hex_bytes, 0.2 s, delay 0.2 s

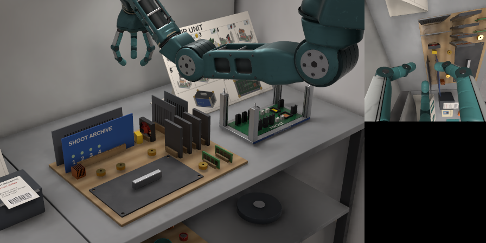R -145 555 1460, -4 100 2, 5 2 -100, 47, tips 0 -32 152, 27 16 152, -27 16 152. Base. Camera 816, 0 46 89, 100 1 0

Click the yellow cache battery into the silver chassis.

7FC89EA407F4824839AED800800800800800800800800800800800800
